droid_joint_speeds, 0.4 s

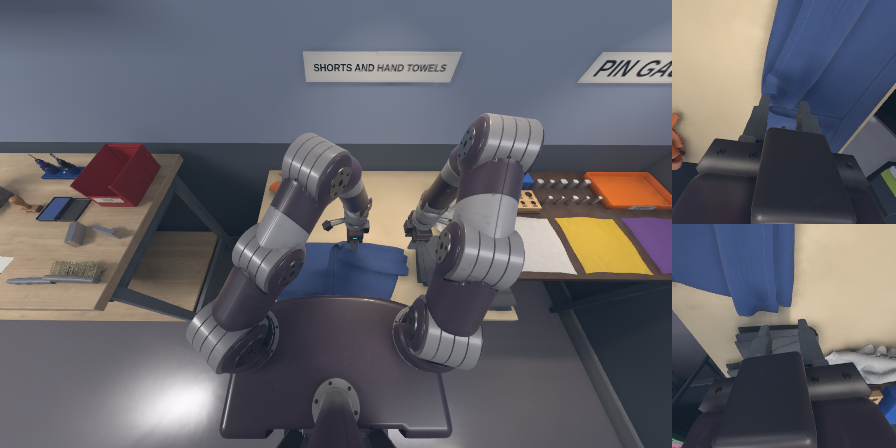R joints 14 36 12 119 0 13 -104, 383 -269 913, 0 0 -100, 100 0 0, 39. L joints -38 55 -13 114 -1 23 -51, 383 -61 913, 2 0 -100, -100 0 -2, 41. Torso joints 761. Base. Head 0 58. Camera 12 -2 1622, 53 0 -85, 0 -100 0

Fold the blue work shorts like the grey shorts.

[-0.02, 0.08, 0.07, 0.00, 0.01, -0.14, 0.09, 0.58, 0.00, 0.14, 0.02, -0.13, 0.00, -0.03, -0.15, 0.60, -0.001, 0.000, 0.000, 0.000, 0.00, 0.00]
